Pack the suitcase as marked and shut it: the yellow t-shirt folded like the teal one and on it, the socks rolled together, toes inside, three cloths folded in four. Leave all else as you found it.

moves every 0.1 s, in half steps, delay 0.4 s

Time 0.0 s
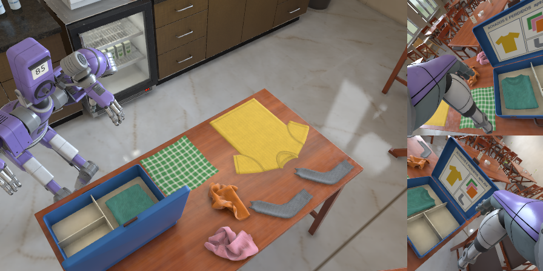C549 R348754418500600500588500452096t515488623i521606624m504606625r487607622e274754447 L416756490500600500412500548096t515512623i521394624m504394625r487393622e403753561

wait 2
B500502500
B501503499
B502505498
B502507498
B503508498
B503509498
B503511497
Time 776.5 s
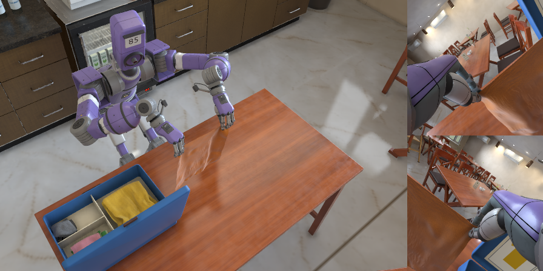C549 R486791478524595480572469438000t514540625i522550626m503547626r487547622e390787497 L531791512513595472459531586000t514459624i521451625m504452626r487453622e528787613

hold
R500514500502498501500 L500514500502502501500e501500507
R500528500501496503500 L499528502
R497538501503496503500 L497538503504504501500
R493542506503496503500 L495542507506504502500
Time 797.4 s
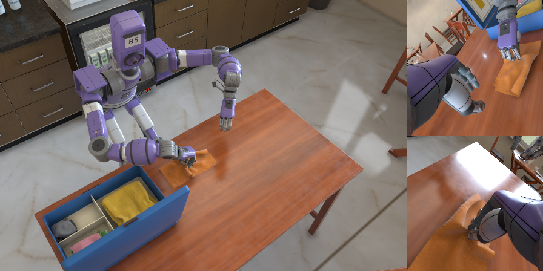C549 R491861514501600501580499560000t515536625i521550626m503550626r487547621e400821500 L534827546499600491513509599030t515475624i521431625m504430625r487430621e531802644

R501512498
R500508500
R499506502
hold
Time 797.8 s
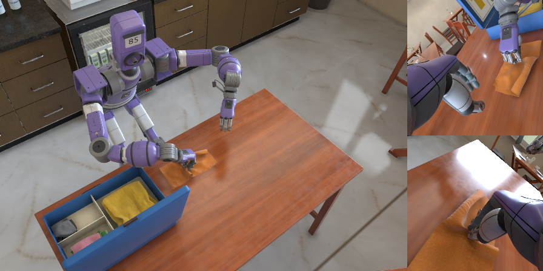C549 R491866514501600501580498560000t515536625i521550626m503550626r487547621e400823501 L534827546499600491513509599030t515475624i521431625m504430625r487430621e531802644

hold
Rt501516495
Rt501509497i500500499m501501499r500506501
R498502499t500496499i500511501m501511500r499514501
Rt500487499i500515500m501516500r499521501
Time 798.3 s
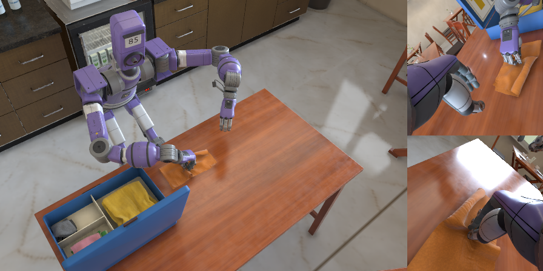C549 R491866514501600501580498560000t515536625i521550626m503550626r487547621e400823501 L534827546499600491513509599030t515475624i521431625m504430625r487430621e531802644

Rt500484499i500520500m500519500r500515500
R500502500t500488500i500518499r501508499
Rt500492500i500514498r501506499
Ri500510498m500502500
Rt500496500i500503499
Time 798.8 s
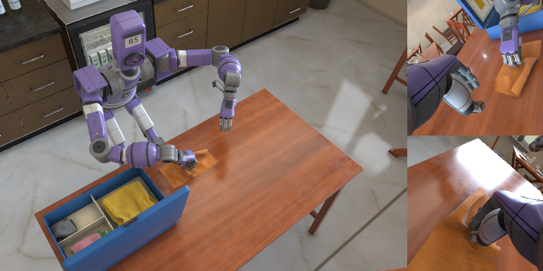C549 R491867514501600501580499560015t515531624i521559626m504562625r486563622e399823501 L534827546499600491513509599030t515475624i521431625m504430625r487430621e531802644

Ri500497501
Rt500504500i500500501r500498500
Rt501509499i500498501m500498500
Rt501514498i500497500m500497499
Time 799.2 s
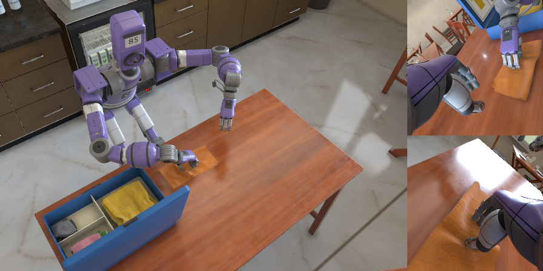C549 R491867514501600501580499560038t515522624i521577624m504571625r487571621e400823501 L534827546499600491513509599030t515475624i521431625m504430625r487430621e531802644

hold
Rm500497500r500499500
R498500499t500501500r500498500
Rt499497501
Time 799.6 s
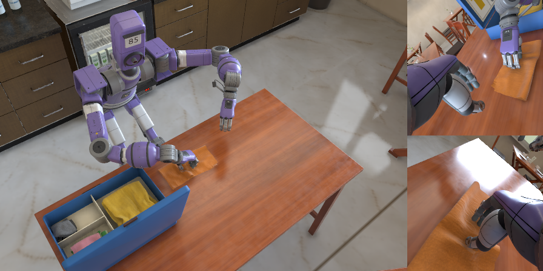C549 R491867514501600501580499560029t516529623i521574625m504570625r487569621e399823501 L534827546499600491513509599030t515475624i521431625m504430625r487430621e531802644

R497500497r500498500
R497500497t499496501i500501500r500498500
R497500497t500497501
R496500499
